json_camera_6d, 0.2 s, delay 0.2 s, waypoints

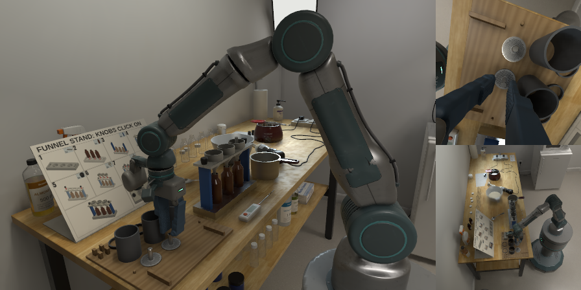R -135 219 758, 3 95 30, -83 -14 54, 26. Base. Camera 484, -4 -96 -29
{"arm": {"position": [-0.135, 0.219, 0.758], "rotation": [-0.553, 0.267, -0.789, -0.832, -0.138, 0.537], "gripper": 0.026}, "base": [0.000, 0.000, 0.000]}

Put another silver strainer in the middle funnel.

{"arm": {"position": [-0.132, 0.242, 0.764], "rotation": [-0.553, 0.267, -0.789, -0.832, -0.139, 0.537], "gripper": 0.021}, "base": [0.000, 0.001, 0.000]}
